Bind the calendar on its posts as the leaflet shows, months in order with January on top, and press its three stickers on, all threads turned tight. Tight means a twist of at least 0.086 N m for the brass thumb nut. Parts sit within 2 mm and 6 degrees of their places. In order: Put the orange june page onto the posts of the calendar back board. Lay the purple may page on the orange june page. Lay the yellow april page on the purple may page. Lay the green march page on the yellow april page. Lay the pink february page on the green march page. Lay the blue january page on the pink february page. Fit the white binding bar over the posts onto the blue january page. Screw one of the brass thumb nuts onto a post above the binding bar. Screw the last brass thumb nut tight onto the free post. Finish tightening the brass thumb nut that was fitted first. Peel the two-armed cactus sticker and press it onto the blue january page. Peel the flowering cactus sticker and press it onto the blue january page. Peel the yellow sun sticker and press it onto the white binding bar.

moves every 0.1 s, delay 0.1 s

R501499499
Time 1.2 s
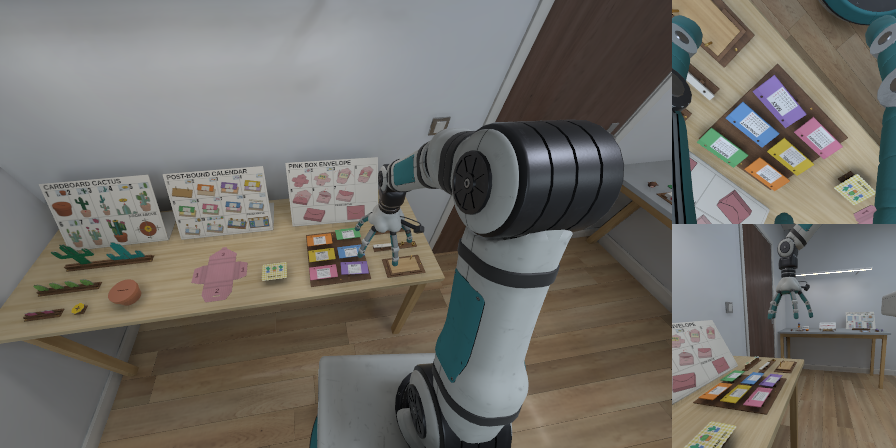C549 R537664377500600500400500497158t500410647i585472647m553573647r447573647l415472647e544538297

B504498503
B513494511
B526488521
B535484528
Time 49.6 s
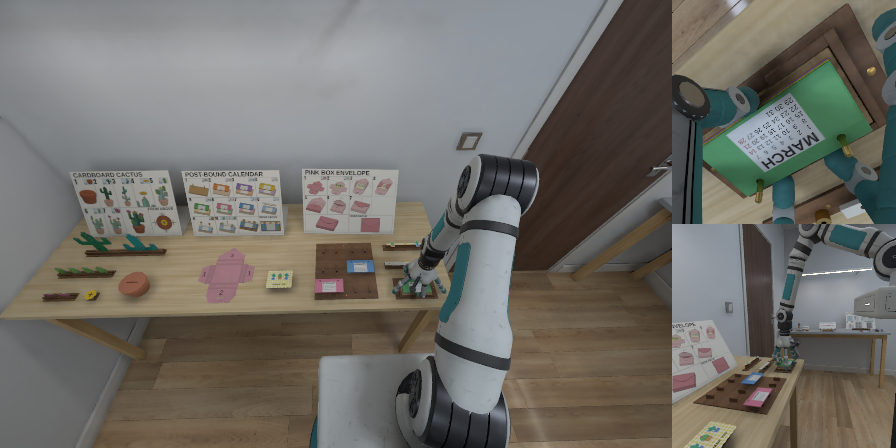C549 R579728372500600500498500600064t500459647i589471645m523532646r476532647l400468640e568572334

Ri513496492r496505500
Rt500498500i513496492r499503500l491497493
Ri512496491l491497493
Ri510497492
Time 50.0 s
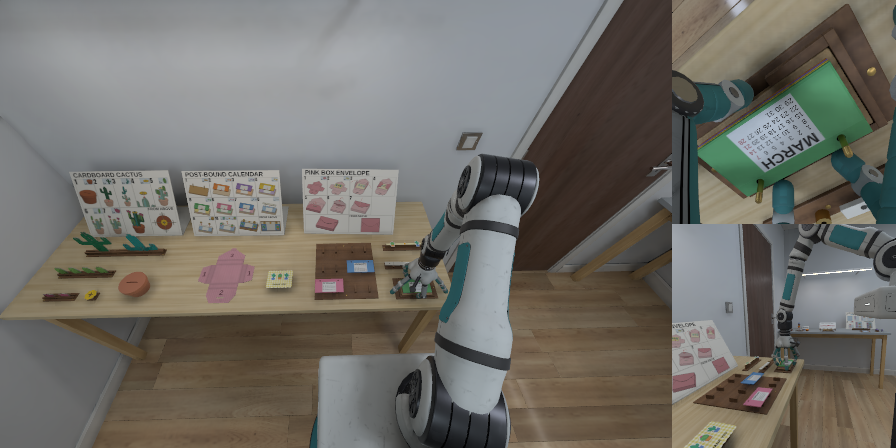C549 R579728372500600500498500600077t500453647i601467639m527537647r472538647l394466636e568572334

R500494500i508497493l496499496
R499484500
R492476499l497499497
R479474499l498499497
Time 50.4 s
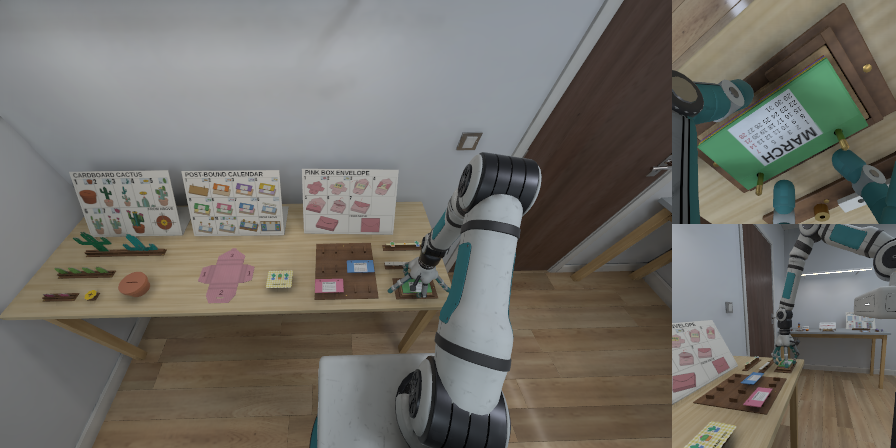C549 R579726372500600500498500600077t500453647i611464630m527537647r473538647l390464632e567569332

R465480499i501500499
R455490500l496499496
R450497499l496499496
R449499499l496499496
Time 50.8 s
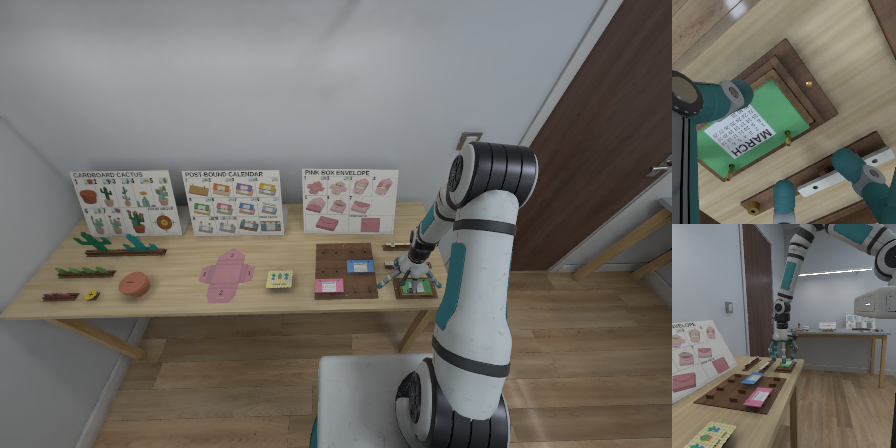C549 R565718372501600500498500600077t500453647i612464629m527537647r473538647l391465633e558563330

R450499499500499501500
R450499500
R449499500
R449499499
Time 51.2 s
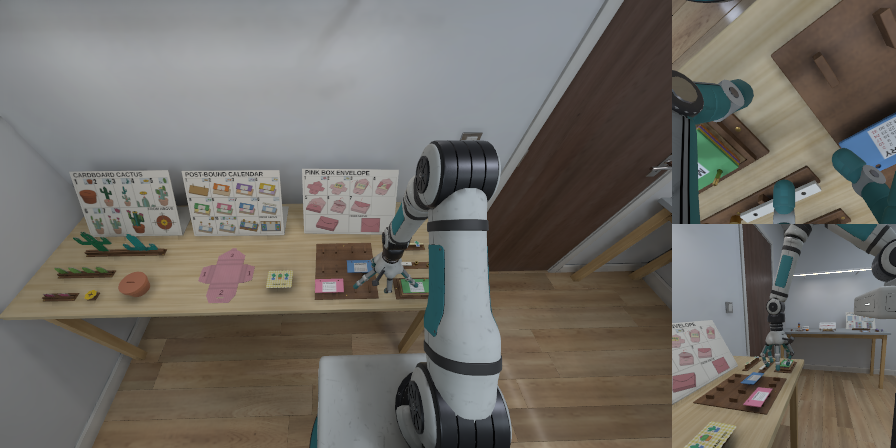C549 R544718372501600500498500600077t500453647i613464629m527537647r473538647l390465632e545562330

R450499499
R450499499
R450499499
R450499499
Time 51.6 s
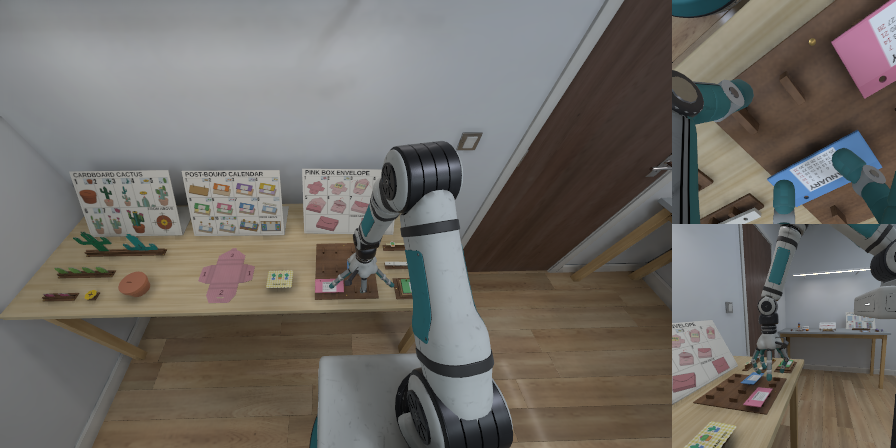C549 R521718372501600500498500600077t500453647i613464629m527537647r473538647l391465632e531563329

R452500499
R456501500
R466504500
R479508499
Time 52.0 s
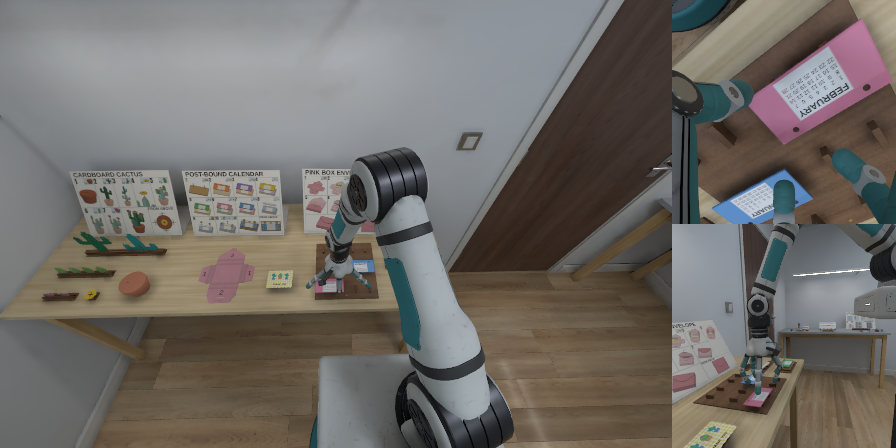C549 R501718372501600500498500600077t500453647i613464629m527537647r473538647l391465632e519565327

R490508499
R497504499
hold
hold
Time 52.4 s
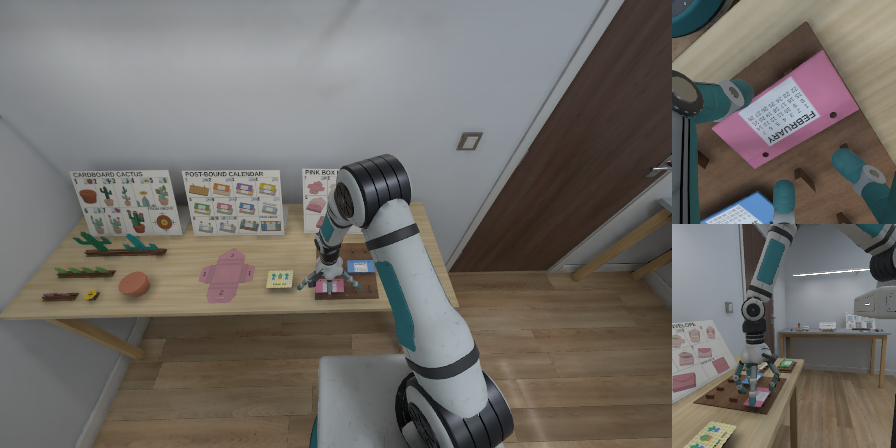C549 R494721372500600500497500600077t500453647i613464629m527537647r473538647l391465632e516568328

hold
hold
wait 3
R501507499
R500515499
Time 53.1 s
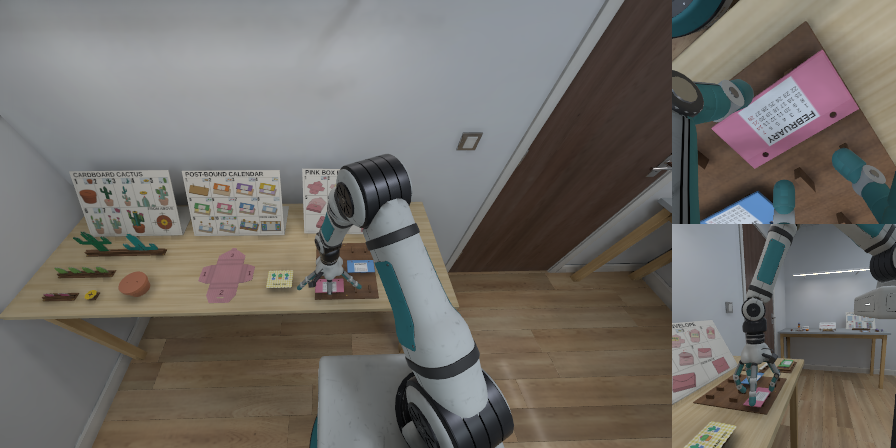C549 R494721372500600500497500600077t500453647i613464629m527537647r473538647l391465632e516568328

R500518499
R500515499
R500509499
hold
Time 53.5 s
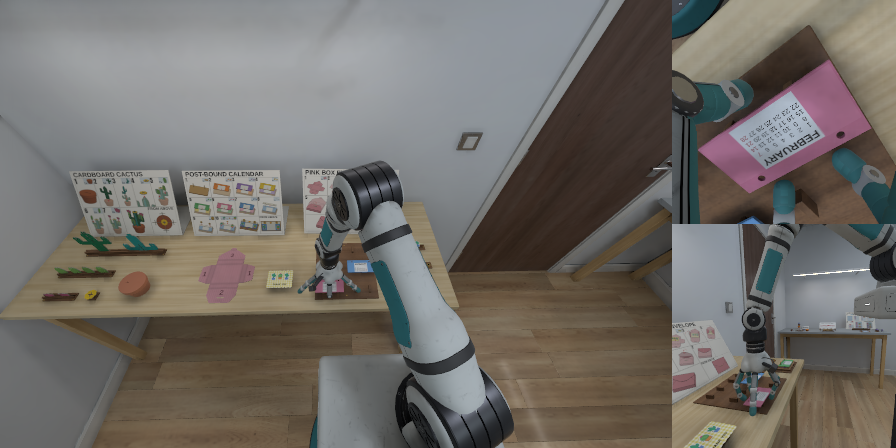C549 R494728372500600500497500600077t500453647i613464629m527537647r473538647l391465632e514574331

R501499499
hold
Rt500502500m499499500r501498500
Rt500505500m497496500r503495500
Rt500505500
Rt500505500m497496500r504495500
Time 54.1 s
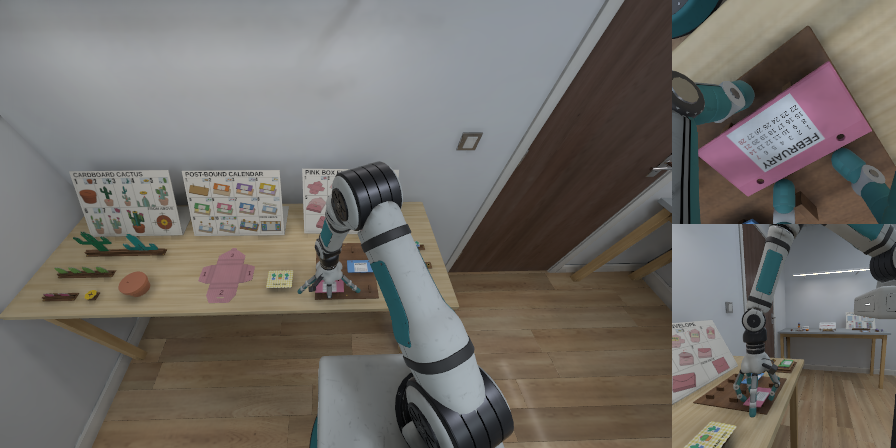C549 R494729372500600500497500600074t500455647i613464629m526536647r474536647l391465632e514574331

Rt500505500m497496500r504495500
Rt500505500m497496500
Rt500503499i500500501m499499500r502497499l497499497
Rt500506498i498500502m498497499r503495498l499499499
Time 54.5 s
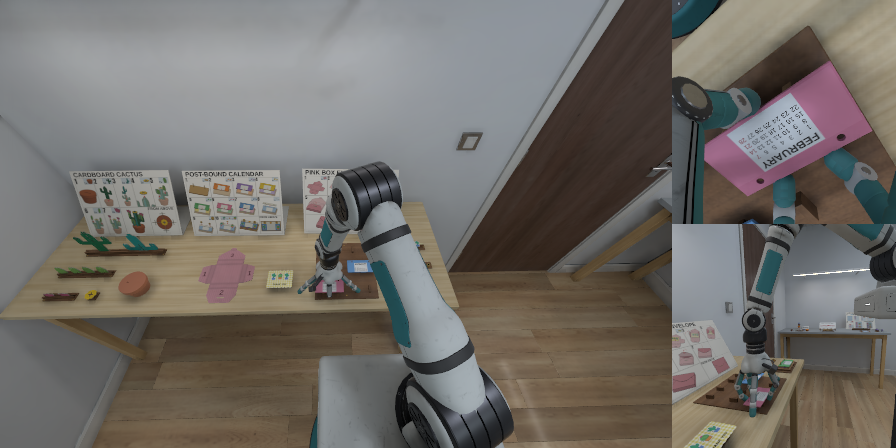C549 R494729372500600500497500600063t500460647i613464629m523532647r477532647l391465632e514574331

R501498499t500508497i495502505m497495498r504494497l503501502
R502490499i494502505l505501504
R504481499t500509497i494502505m496494498r504493498l506502505
R514475499i494502505r503493498l504501503
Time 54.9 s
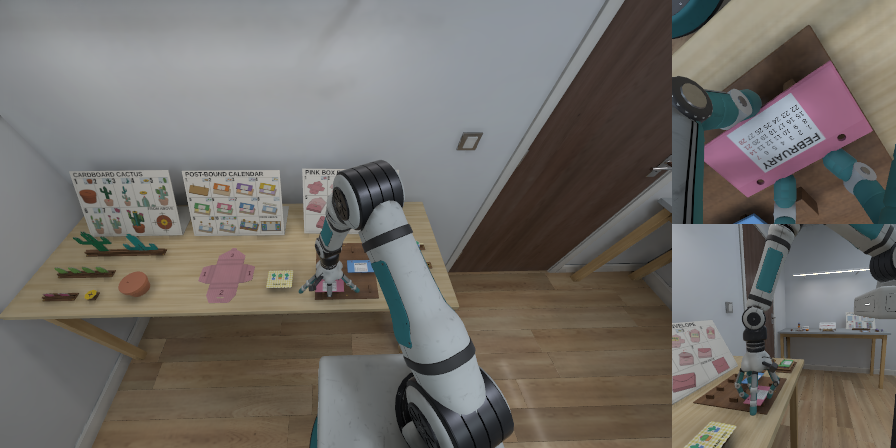C549 R494726372500600500497500600061t500461646i608465633m522531646r479531646l396466637e514573331

R527475499i494502505l503501502
R541483499t500508498i494502504m498494499
R550493499i494502504l502501501
R554498499i494502504l503501502
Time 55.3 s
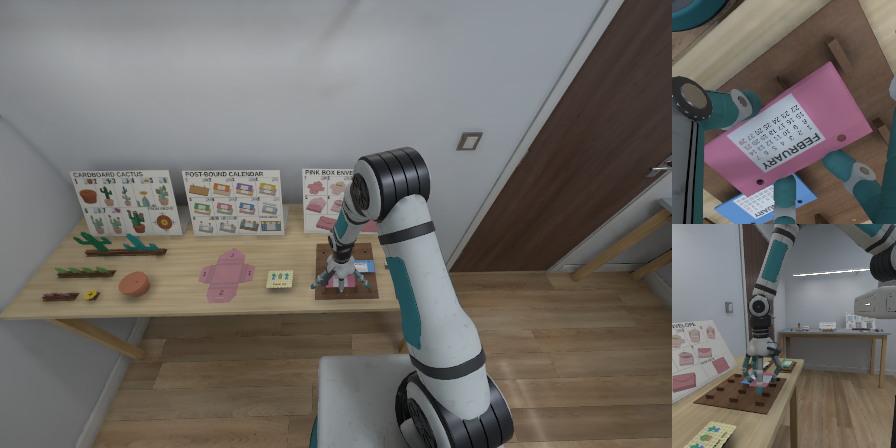C549 R507718372500600500497500600060t500461646i601467639m522531646r478531646l400467640e522565328

R554499499i493502504l504501502
R554499499
R554500499i495502503r502493498l503501502
R554499499i495502502l504501502
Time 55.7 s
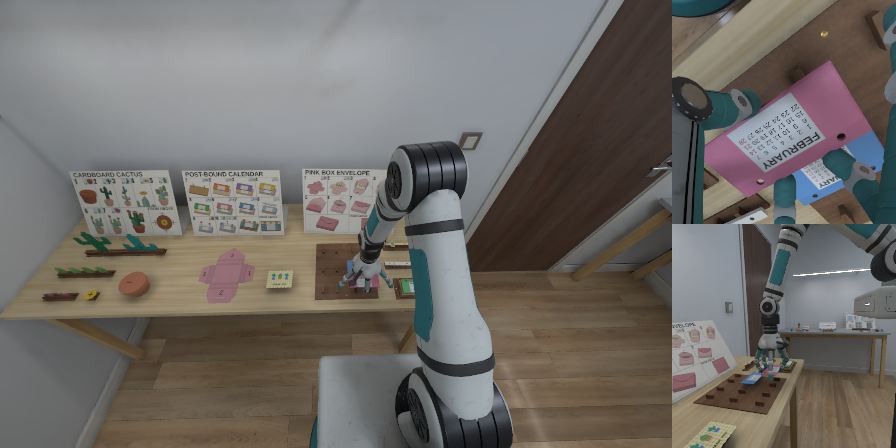C549 R530718372499600500497500600060t500461647i594469643m522531646r479531646l404469642e535563330

R554499499
R554499499
R554499499
R554499499i499500501l502501501
